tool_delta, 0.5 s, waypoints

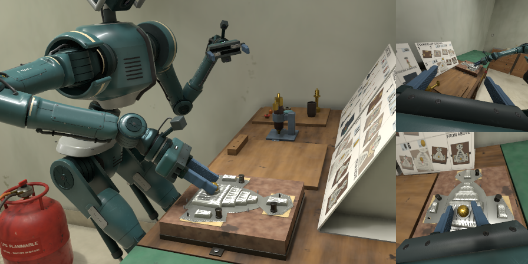R 4 372 785, 80 60 -9, -12 0 -99, 42. L 98 170 1366, 13 7 -99, -99 12 -12, 110. Base. Camera 448, -2 31 95, 100 7 0

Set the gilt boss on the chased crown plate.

R534500445
